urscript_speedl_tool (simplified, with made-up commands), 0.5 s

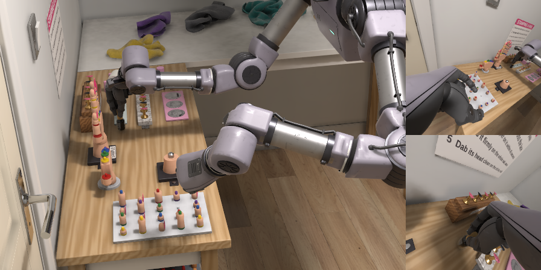R -297 886 1822, -2 100 2, -60 -3 80, 5, tips 15 35 124, 21 53 125, 5 57 124, -12 43 56, -28 40 51. L -36 767 1259, 20 69 70, 98 -16 -13, 23, tips 15 -20 125, 23 -73 125, 5 -43 74, -11 -40 66, -27 -38 59. Base. Camera 949, -2 47 88, 100 5 0

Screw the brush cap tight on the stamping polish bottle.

right: speedl(in_tool([0.002, 0.003, -0.014, 0.00, 0.00, 0.00]), a=5)
right: rq_move(255)
right: set_thumb([-0.002, -0.009, 0.006])
right: set_index([0.000, 0.007, 0.005])
right: set_middle([0.000, 0.004, 0.004])
right: set_ring([0.000, 0.000, 0.000])
right: set_little([0.000, 0.000, 0.000])
left: speedl(in_tool([0.000, 0.000, 0.000, 0.00, 0.00, 0.00]), a=5)
left: rq_move(192)
left: set_thumb([0.000, 0.000, 0.000])
left: set_index([0.000, 0.000, 0.000])
left: set_middle([0.000, 0.000, 0.000])
left: set_ring([0.000, 0.000, 0.000])
left: set_little([0.000, 0.000, 0.000])
set_base([0.000, 0.000, 0.000])
